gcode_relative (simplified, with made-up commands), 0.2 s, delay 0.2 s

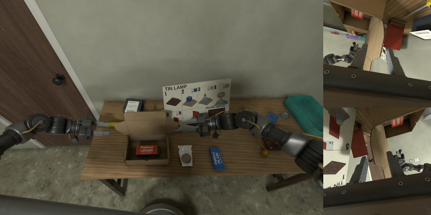R 536 -72 180, 6 89 -46, -100 7 0, 42. L 481 327 180, 30 -84 -46, 94 34 0, 42. Base. Head 6 50. Camera 127 8 810, 64 7 -77, 10 -99 0

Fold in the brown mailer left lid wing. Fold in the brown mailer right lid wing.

T1 G91 G1 X0.6 Y17.7 Z-9.6 A0.0 B0.0 C0.0 S35.5
T2 G91 G1 X6.3 Y-17.1 Z-9.2 A0.0 B0.0 C0.0 S36.7
